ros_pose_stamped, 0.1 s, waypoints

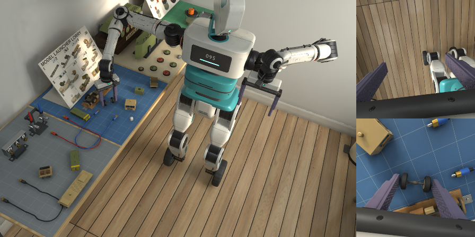R 296 -504 805, 0 0 -100, 85 -52 0, 72. L 339 281 1184, 0 0 -100, 0 -100 0, 128. Base. Camera 1437 310 2191, -64 -22 -74, -41 91 9
right_pose: {position: {x: 0.2965, y: -0.5044, z: 0.8045}, orientation: {x: -0.872, y: -0.490, z: 0.000, w: 0.002}}
right_gripper: {position: 0.0718}
left_pose: {position: {x: 0.3391, y: 0.2813, z: 1.1837}, orientation: {x: 1.000, y: 0.000, z: 0.000, w: 0.000}}
left_gripper: {position: 0.1280}
base: {forward: 0.0000, left: 0.0000, turn_left: 0.000}

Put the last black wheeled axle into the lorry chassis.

right_pose: {position: {x: 0.2965, y: -0.5046, z: 0.8052}, orientation: {x: -0.874, y: -0.485, z: 0.000, w: 0.002}}
right_gripper: {position: 0.0558}
left_pose: {position: {x: 0.3385, y: 0.2822, z: 1.1841}, orientation: {x: 1.000, y: 0.000, z: 0.000, w: 0.000}}
base: {forward: -0.0003, left: 0.0000, turn_left: 0.000}
